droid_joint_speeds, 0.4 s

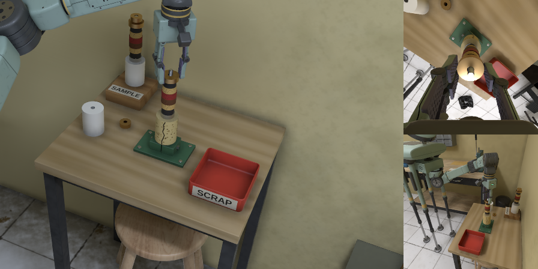R joints -34 110 74 76 73 109 77, 772 -66 245, 0 0 -100, 82 -57 0, 40. Torso joints 560. Camera -56 -686 920, 66 41 -64, 59 -80 10

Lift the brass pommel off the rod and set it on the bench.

[0.08, 0.14, -0.06, -0.22, -0.06, 0.15, 0.10, 0.74, 0.000]
